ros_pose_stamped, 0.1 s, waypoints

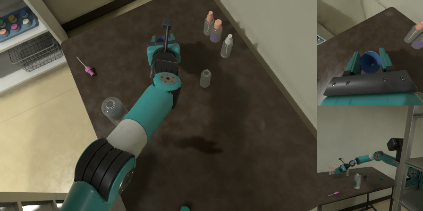R 777 435 106, 33 80 -50, 92 -38 0, 47. Camera 621 -12 807, 6 34 -94, 90 -43 -10
pose: {position: {x: 0.7771, y: 0.4348, z: 0.1061}, orientation: {x: -0.719, y: -0.480, z: -0.418, w: 0.278}}
gripper: {position: 0.0466}

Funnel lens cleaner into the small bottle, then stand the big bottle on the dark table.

pose: {position: {x: 0.7987, y: 0.3933, z: 0.1242}, orientation: {x: -0.709, y: -0.496, z: -0.412, w: 0.287}}
gripper: {position: 0.0410}
